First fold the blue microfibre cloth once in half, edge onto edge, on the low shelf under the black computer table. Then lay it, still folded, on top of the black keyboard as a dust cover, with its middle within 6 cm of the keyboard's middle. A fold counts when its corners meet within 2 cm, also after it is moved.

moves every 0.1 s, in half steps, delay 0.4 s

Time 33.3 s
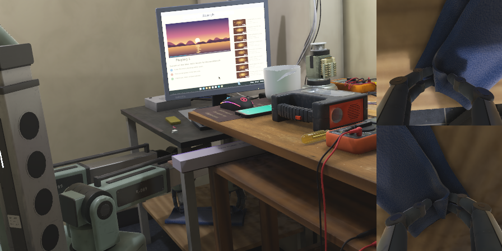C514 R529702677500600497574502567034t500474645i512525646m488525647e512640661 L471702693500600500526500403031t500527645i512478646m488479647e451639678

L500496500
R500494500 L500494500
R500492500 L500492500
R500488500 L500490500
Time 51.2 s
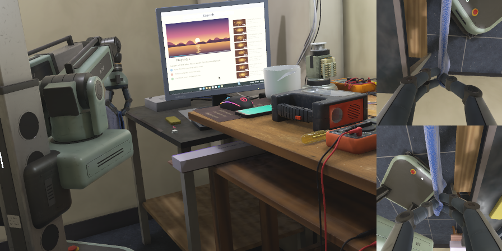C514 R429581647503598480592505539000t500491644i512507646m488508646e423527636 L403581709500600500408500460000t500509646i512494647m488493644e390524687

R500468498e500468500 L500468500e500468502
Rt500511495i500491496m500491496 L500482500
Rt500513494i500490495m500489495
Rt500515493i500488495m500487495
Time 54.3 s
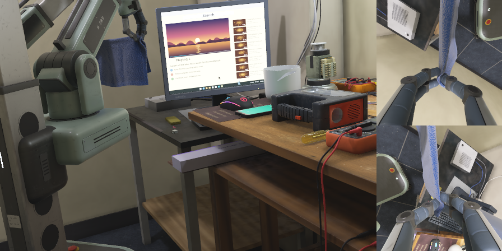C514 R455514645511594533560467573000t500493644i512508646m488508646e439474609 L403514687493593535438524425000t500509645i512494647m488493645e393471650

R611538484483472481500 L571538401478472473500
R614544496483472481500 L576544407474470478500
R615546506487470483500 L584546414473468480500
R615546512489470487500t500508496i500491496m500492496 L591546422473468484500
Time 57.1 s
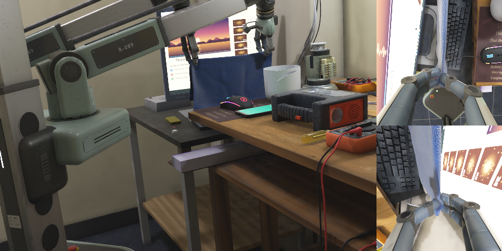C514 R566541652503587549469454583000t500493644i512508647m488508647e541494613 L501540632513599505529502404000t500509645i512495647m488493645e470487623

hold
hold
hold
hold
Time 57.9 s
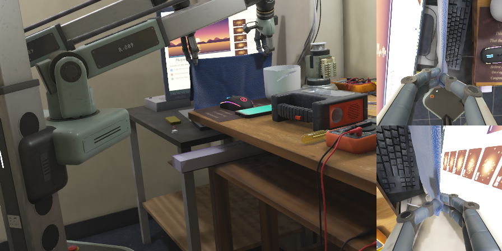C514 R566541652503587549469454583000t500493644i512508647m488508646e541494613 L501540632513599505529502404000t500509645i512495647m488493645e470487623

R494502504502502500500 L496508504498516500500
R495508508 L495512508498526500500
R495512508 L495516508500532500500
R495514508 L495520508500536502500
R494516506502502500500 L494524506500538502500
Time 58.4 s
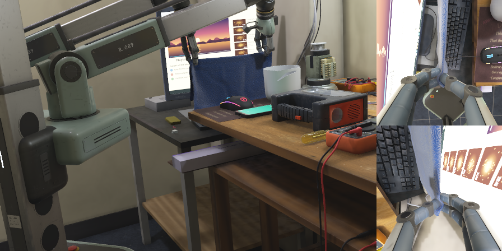C514 R566541652503587549469454583000t500493644i512508647m488508646e541494613 L501540632513599505528501404000t500509645i512495647m488493645e470487623

R494514506 L494524506498534502500
R496512504 L496520506498528500500
R496506504502500500500 L496512504498518500500
L496506502
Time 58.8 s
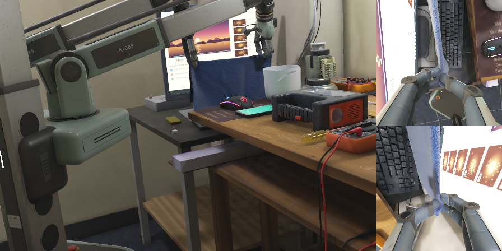C514 R566543653504586550469453583000t500493644i512508647m488508646e541496613 L501542634514599503512502401000t500509645i512495647m488493645e469489626

hold
hold
hold
hold
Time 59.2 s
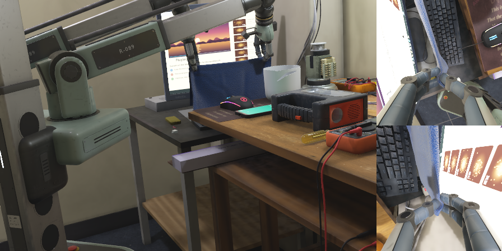C514 R565546654504586551470452583000t500493644i512508647m488508646e540499613 L501546634514599501495501400000t500509645i512494647m488493645e469491628

hold
hold
hold
hold
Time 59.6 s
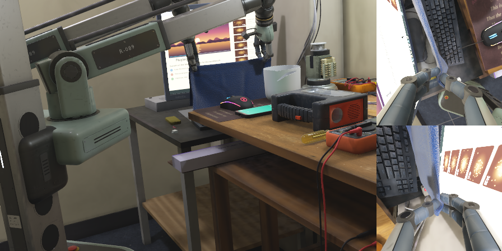C514 R565546654504586552470452582000t500493644i512508647m488508646e540499613 L501546635514599500494501400000t500509645i512494647m488493644e469492628

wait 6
R498496500498500500500 L494500504504496500500
R498496500496502500500 L495498508508488501500
R498496502496504502500 L493496513516478499500
R496496502496504502500 L491496517520470499500
R496500502494504502500 L489498521524468498500
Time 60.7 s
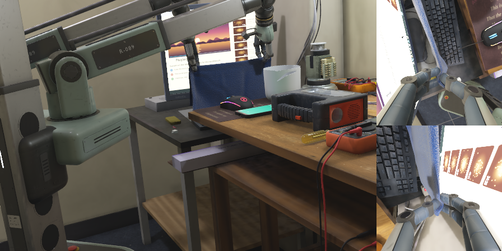C514 R565546654504586552470452582000t500493644i512508647m488508646e540499613 L501546635514599500494501400000t500509645i512494647m488493644e469492628

R496504502494504500500 L489502521524468498500
R496510502494504500500 L491514519520472499500
R496516500494502500500 L493524513514476499500
R496522500494502500500 L496528504504482498500
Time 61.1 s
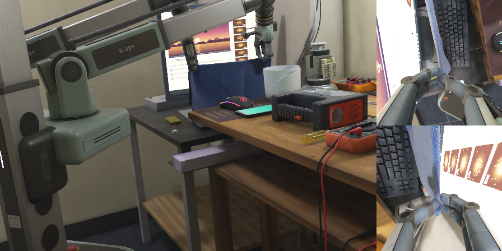C514 R565546654504587550472453584000t500493644i512508647m488508646e540498614 L500545637513598511508510401000t500509645i512494647m488493645e469492625

R498526500 L500528494496486496500
R498524500 L503522480488492495500
R498520500 L506518468484494495500
R498516500 L509512459479498493500
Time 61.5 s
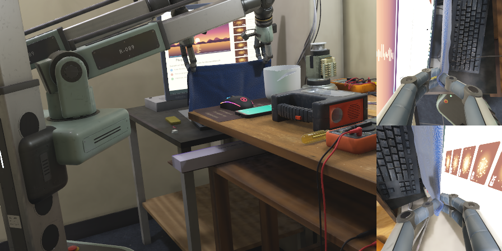C514 R565548654504588547473456586000t500493644i512508647m488508646e540499615 L499547640511596524524521405000t500509645i512495647m488492645e468494620

R498516502 L511510457476498494500
R498516502 L509510463476500494500
R498514502t500516491i500485493m500485493 L506508472480500495500
R498508500t500517491m500484493 L503506482488500497500
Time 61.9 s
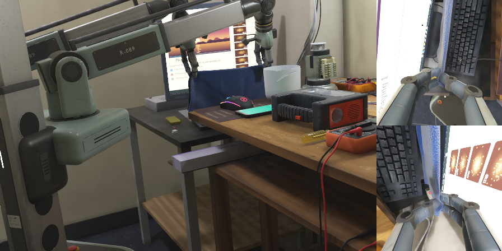C514 R565553654504589546474457586000t500493644i512508647m488508646e540503616 L500551636513597519529514405000t500509645i512495647m488492645e468497620

Rt500518490i500483492m500483492
hold
hold
hold
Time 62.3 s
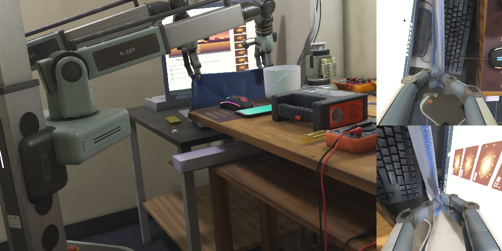C514 R565556654504589546474457586000t500493644i512508647m488508646e540505616 L502553630516598506530501405000t500509645i512495647m488493645e468498621

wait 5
R503488488490500497500 L496498500498502500500
R508480471479500493500
R513476459471500492500 L496498502498504500500
R513482455473500492500
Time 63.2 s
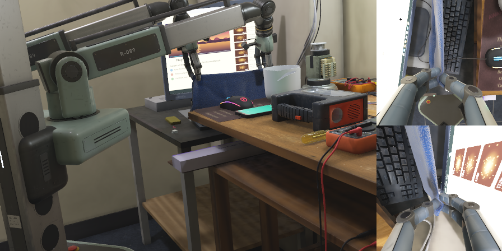C514 R565556654504589546474457586000t500493644i512508647m488508646e540506616 L503553629517598505530500405000t500509645i512495647m488493645e468499621

R510488467482500495500i500484492 L498498502498502500500
R503492484490500497500m500484492 L498498500
hold
R498496500
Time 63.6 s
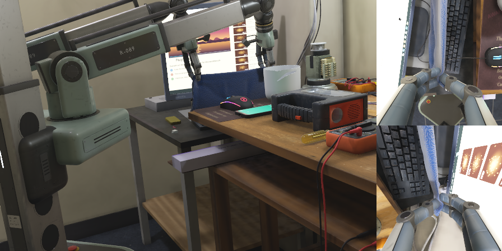C514 R567554649507593536473467591000t500492644i512508647m488508646e540502617 L502553629517599504529499404000t500509645i512495647m488493645e468499621

hold
Rt500513494i500488495m500488495
Rt500508497i500493497m500493497
hold
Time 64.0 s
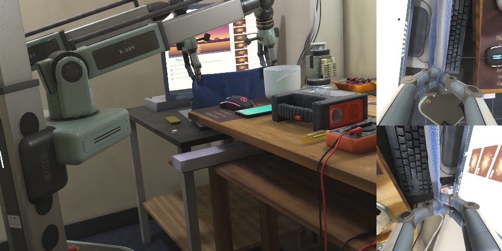C514 R567553646509595530472474592000t500492644i512508647m488508646e540500617 L502553629517599503528498404000t500509645i512495647m488493645e468499622

hold
Rm500492497
hold
R500498500 L496500500
R498506500 L496504502
R498514500 L496510502
R498522504498500498500t500510495i500490496m500490496 L496516504
R497526510t500512494i500489495m500489495 L496522504
R495526518496500498500t500508496i500492496m500492496 L496524504498500498500
R493526521494500498500t500509496i500491496m500491496 L496524504496500498500
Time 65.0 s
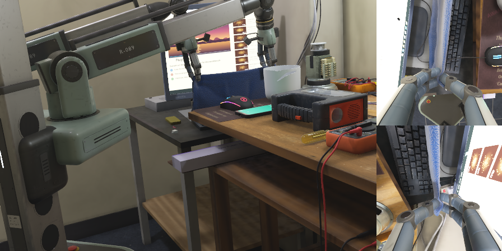C514 R568553646509595530472474592000t500492645i512508647m488508647e540500617 L502554629517599503528498404000t500509645i512495647m488493645e468499622

R495528516490500497500t500511495i500489496m500490496 L500526496492500497500
R496532506486500495500t500513494i500488495m500488495 L501530488488500495500
R500534494482500495500t500515492i500486494m500486494 L504534478483500493500
R505534482480500495500t500518491i500485493m500485493 L506534472481500493500
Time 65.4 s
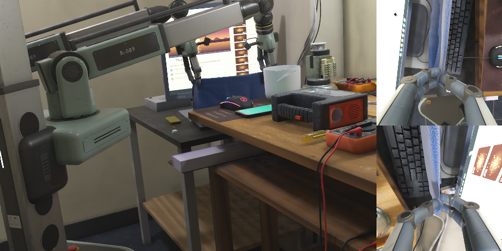C514 R567558647509595529472475593000t500492645i512508647m488508647e539504619 L502558630517599503528498404000t500509645i512495647m488493645e468502622

R508536473477500494500t500519489i500484492m500484492 L508536465479500493500
R510536469479498493500 L507538463477500494500
R508532471481498493500 L508534465479500493500
R506526476484498495500i500484492 L506526472481500493500
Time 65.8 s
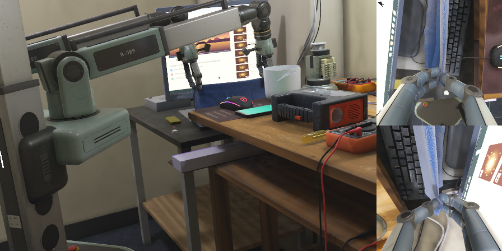C514 R567564648511597521472482594000t500492645i512508647m488508647e538508624 L503563628519598497528491404000t500509645i512495647m488493645e467507624

R503516484 L503516482
hold
hold
hold
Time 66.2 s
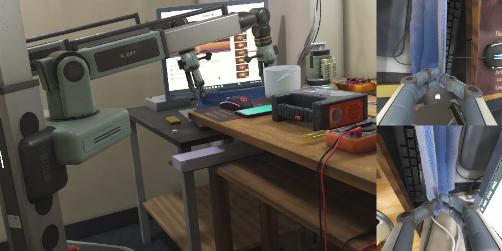C514 R568570643514598510471495596000t500492645i512507647m488507646e538513625 L504569622522596485528479406000t500509645i512495647m488493644e467513625

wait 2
R499486508504500502500 L495486508504500502500
R497474514508502501500 L493472519510500503500
R493458521516502503500 L490454529516500505500
R492446523520502505500 L488444535521500507500
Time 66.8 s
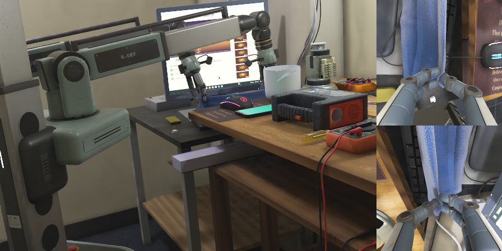C514 R569573641516599505471500596000t500492645i512507646m488507646e537515626 L505572620524595481527474407000t500509645i512495647m488493644e466516625

R491438521523500506500 L486436535523500506500
R493434521523500506500 L488434533523500508500
R493440519523500506500 L488436529521500507500
R493448521524500506500 L490444529519500507500
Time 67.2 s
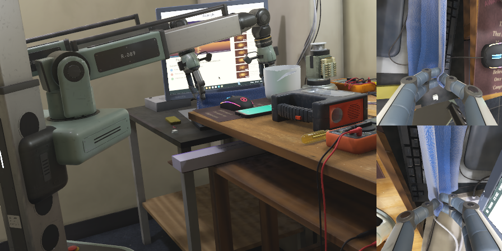C514 R569569643515598509471495596000t500492645i512507647m488507646e537512625 L504568622523596485528479406000t500509645i512495647m488493644e466513625

R492468525525500508500 L488460529516500505500
R492488529525500508500 L490476531514500505500
R492504527521500507500 L490494527512500503500
R493510521516500503500 L493502521508500503500
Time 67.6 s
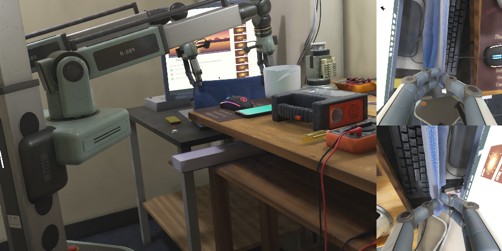C514 R567559647511597522472482594000t500492645i512507647m488507646e538504622 L503558628519598498528492404000t500509645i512495647m488493645e467503623

R495508510
Rt500519490
hold
hold
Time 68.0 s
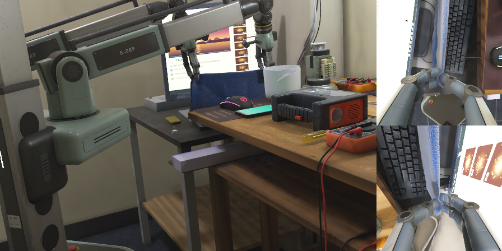C514 R566556651507593535473468591000t500492644i512507647m488508646e539503619 L501553633516599506528502404000t500509645i512495647m488493645e468498623

hold
hold
hold
hold
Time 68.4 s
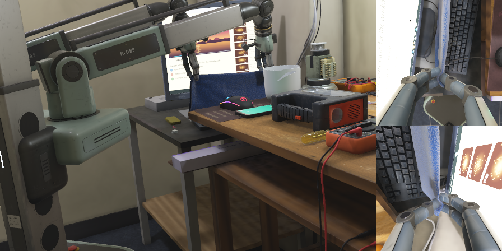C514 R565557652507592539473464589000t500492644i512507647m488508646e539505618 L501554634515599508528504404000t500509645i512495647m488493645e468499623

hold
hold
hold
hold
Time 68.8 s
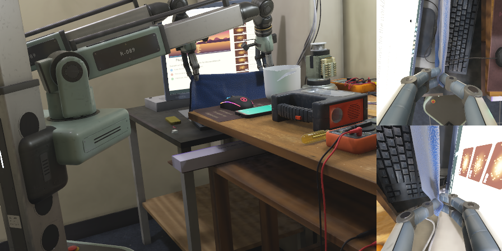C514 R565557652507592539473464589000t500492644i512507647m488508646e539505618 L501554634515599508528504404000t500509645i512495647m488493645e468499623

hold
hold
hold
R498496504506500504500 L494496506504500500500
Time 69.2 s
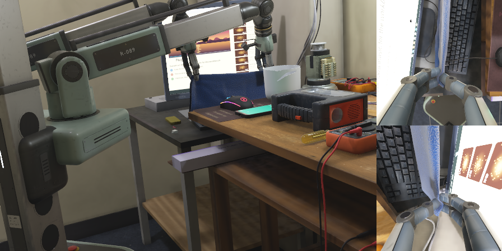C514 R565557652507592539473464589000t500492644i512507647m488508646e539505618 L501554634515599508528504404000t500509645i512495647m488493645e468499623

R497494508512500505500 L493496515510500501500
R497498510519500507500 L491496521514500503500
R495502510520500505500 L492498523514500503500
R496512506 L491504519510500503500
R498520504508500501500 L493510513
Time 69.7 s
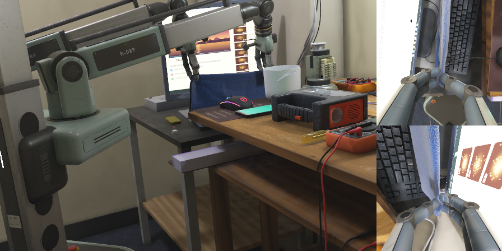C514 R565557653506591540473463589000t500492644i512507647m488508646e539505618 L501554635515598509528505404000t500509645i512495647m488493645e468499623

R498528502502500500500t500517491i500485493m500485493 L496516506
R500532500496500498500t500514493i500488494m500487494 L498522502498500498500
R501534490486500495500t500516492i500486493m500486493 L501526490490500497500
R505534482477500494500t500518490i500484492m500484492 L504530478484500495500
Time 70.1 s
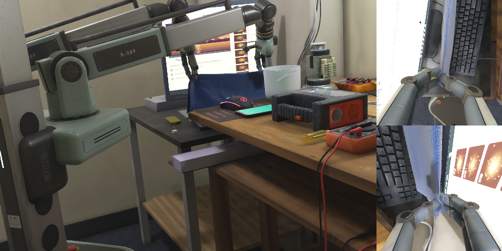C514 R565558654503587549475453585000t500493644i512507647m488508647e540508615 L500554638513598517528512405000t500509645i512495647m488493645e468499623

R508534471469500492500t500519490m500483492 L508536465477500494500
R510534467465500490500 L509540457475500492500
R509532463463500489500 L511544453473500492500
R510530465463500489500 L511544451473500492500
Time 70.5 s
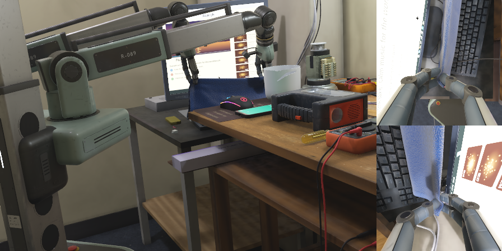C514 R565564654504589546474457586000t500492644i512508647m488508647e540513615 L500558638514598514528510404000t500509645i512495647m488493645e468503623

R510524467467500490500 L509540457476500494500
R508518475473500492500 L508532465481500493500
R505510484 L504520478488500495500
R502502494492500497500
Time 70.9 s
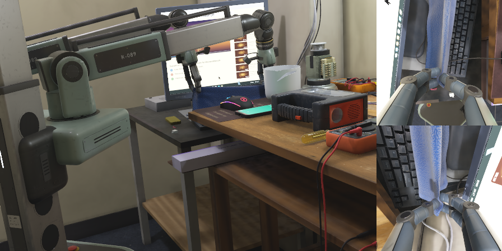C514 R567571647509596528472476593000t500492645i512507647m488508646e539514619 L502566631518598501528496404000t500509645i512495647m488493645e467508624

hold
hold
Ri500484492
R498498500 L498498498498500500500
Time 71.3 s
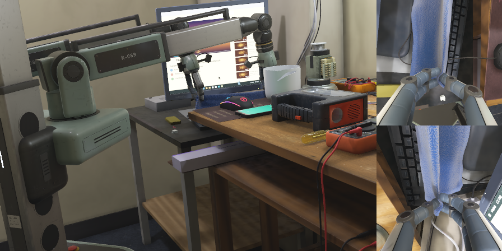C514 R568574643513598514472490595000t500492645i512507646m488507646e538516623 L504571625521597491528485405000t500509645i512495647m488493644e467514624

R500502494492500497500 L500504494494500498500
R503506486482500495500 L501512488486500495500
R506512476469500492500 L504524478477498492500
R510516467463500489500 L506532472471498488500
R510524467459502489500 L508538465469498486500
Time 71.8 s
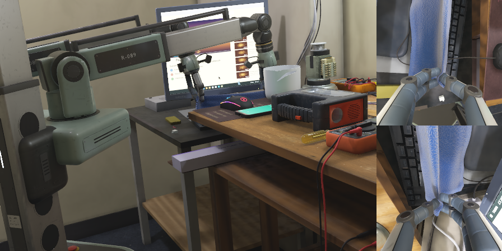C514 R568574643514598513472491595000t500492645i512507646m488507646e538516623 L504571625521597490528484405000t500509645i512495647m488493644e467515624

R508528471459502489500 L507538463469498484500
R507530481463502491500 L508534467473498484500
R501530492469502492500 L506528472477498486500
R500520498
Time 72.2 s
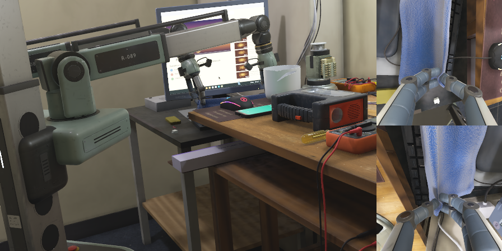C514 R570576638517598499472506596000t500492645i512507646m488507646e537518627 L505575621525595480528473408000t500509645i512495647m488493644e465519627

R498508500490500497500 L499506492492500495500
L498500498
R498498502
hold
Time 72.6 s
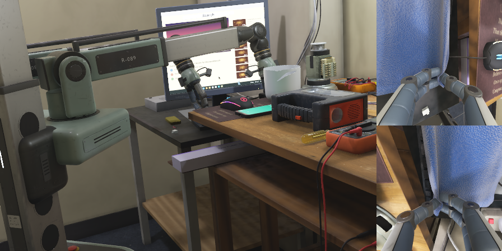C514 R571582634523595478474528592000t500492645i512507646m488507646e536525634 L506581615533588465525457414000t500509645i512495647m488493644e462528629

Rt500517491i500486494m500486494 Lt500479489i500516492
Rt500510494i500493496m500493496 Lt500487493i500508495m500505498
Rt500496499i500506499m500506499 Lt500503498i500494499m500493501
Rt500486500i500515500m500515500 Lt500514500i500484500m500485502
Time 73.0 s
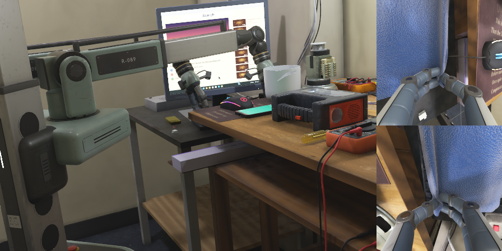C514 R571583634524593474474532591000t500492645i512507646m488507646e535526637 L507582614535586462524453415000t500509645i512495647m488493644e461530630

Rt500484501i500516501m500516501 Lt500516500i500482500m500484502
Rt500486501i500513501m500513501 Lt500513501m500488502
Rt500494501i500507501m500506501 Lt500505500i500494500m500494501
Rt500499500m500501500
Lm500497500
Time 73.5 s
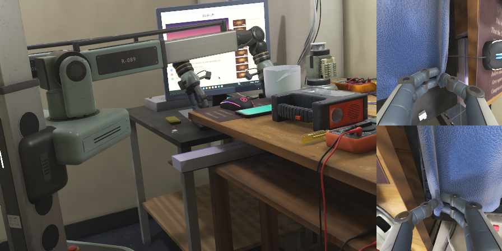C514 R571583634524593474474532591007t500488644i512512646m488512646e535527637 L507582614535586462524453415007t500513644i512489646m488487645e461530630

R498498502t500501500 L498498502
R496496504i500502500 L498496504
R496492506 L496492506m500498501
R496488506 L497488508m500498501
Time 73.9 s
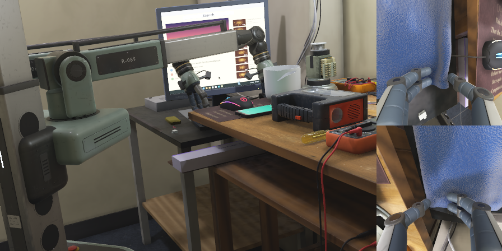C514 R571583634524593474474532591031t500475646i512523646m488523647e535526637 L507582614535586462524453415030t500525645i512477646m488478646e461530630

R498484506i500502501 L496484506
R498478504 L496480504
R496464506506500502500i500499500 L496472500504498500500m500501500
R494448506510500503500 L494460498508496497500
R493426511516498505500 L486436501512494495500
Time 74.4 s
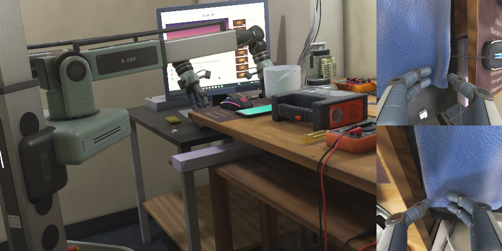C514 R571582635524593474474532591030t500476645i512524646m488523647e535526637 L506581615535586462524453415031t500525645i512477646m488476647e461529630

R491410515521496507500 L476412508514492493500
R489398517521496507500 L463396513514492493500
R487398515519498507500 L453392511512492493500
R485398511517498507500 L441396510510494493500
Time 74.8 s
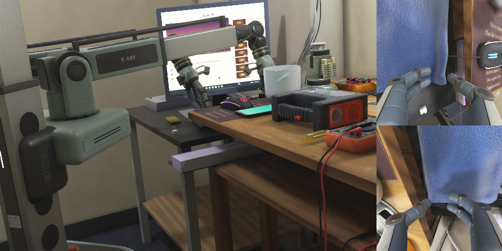C514 R570577636523594476474530592031t500476645i512524647m488523647e535521637 L506577615535586464525454415031t500525645i512477646m488476647e460525629

R482402507517498507500 L432402507508496495500
R484414505514498505500 L436416502506496496500
R488432503512498505500 L446434500
R492458503 L466458498502498498500
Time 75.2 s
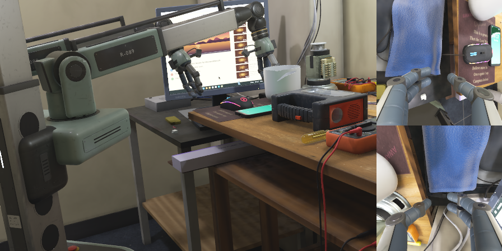C514 R569562639520597487471518594030t500476645i512523647m488523647e535506633 L501562617540587473527460412031t500525645i512477646m488476647e453512626

hold
hold
hold
hold
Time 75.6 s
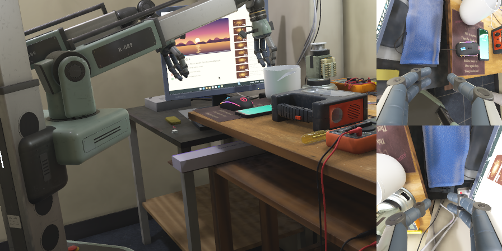C514 R566547640517598496470509595030t500476645i512523647m488523647e535493630 L491547618544587477528463412031t500525645i512477646m488476647e441500624

hold
hold
R498498502
hold
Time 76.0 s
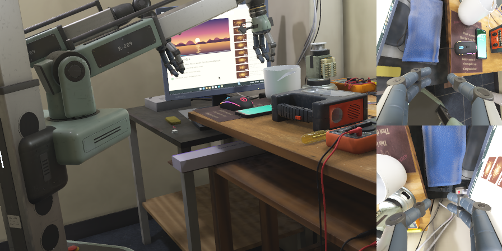C514 R566545640516599498469507595030t500476645i512523647m488523647e535491629 L489545617544587478529463412031t500525645i512477646m488476647e439498624

hold
hold
hold
hold
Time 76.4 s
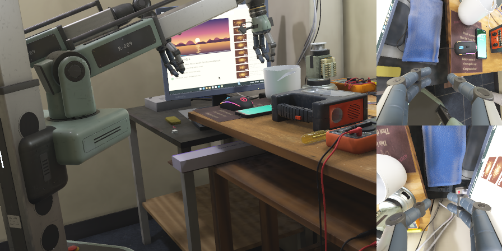C514 R566545640516599498469507595030t500476645i512523647m488523647e535491629 L489545617544587478529463412031t500525645i512477646m488476647e439498624

hold
hold
hold
hold
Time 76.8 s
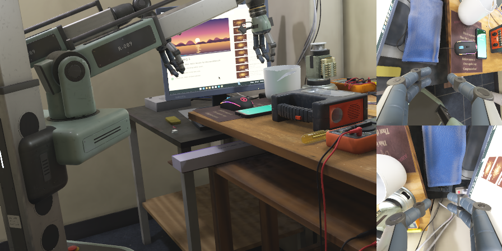C514 R566545640516599498469507595030t500476645i512523647m488523647e535491629 L489545617544587478529463412031t500525645i512477646m488476647e439498624

done
